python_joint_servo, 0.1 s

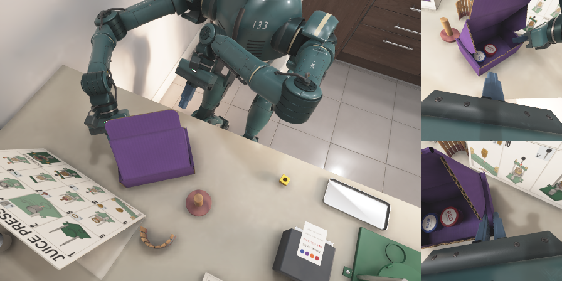R joints 77 37 -69 84 -100 64 -2, 617 -114 917, 42 45 -79, 72 -69 -1, 9. L joints 108 10 -92 124 -119 99 111, 403 -22 988, 74 -1 -68, -1 -100 0, 0. Torso joints 298. Base. Camera 714 273 1604, -37 -23 -90, -56 83 2
right.servo_j([1.352, 0.638, -1.208, 1.463, -1.741, 1.121, -0.036])
right.gripper.move(0.009)
left.servo_j([1.883, 0.177, -1.603, 2.159, -2.069, 1.733, 1.939])
left.gripper.move(0.000)
torso.move(0.298)
base.move(0.000, 0.000, 0.000)

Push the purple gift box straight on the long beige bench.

right.servo_j([1.342, 0.720, -1.216, 1.599, -1.810, 1.126, 0.143])
right.gripper.move(0.006)
